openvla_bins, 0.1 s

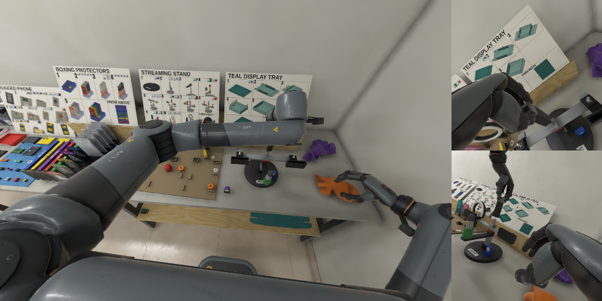R 441 139 569, -46 24 86, -19 -97 17, 36, tips 17 20 124, 26 73 125, 6 73 125, -15 73 121. L 193 -66 600, 0 64 77, -9 77 -64, 16, tips 16 -31 123, 25 -64 124, 6 -63 124, -13 -42 57. Head 6 50. Camera 708, 0 -64 -77

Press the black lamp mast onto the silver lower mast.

128 128 128 128 128 128 96 128 128 128 128 128 128 128 128 128 128 128 128 128 128 128 128 128 128 2 128 128 128 128 128 128 128 128 128 128 128 128 128 128
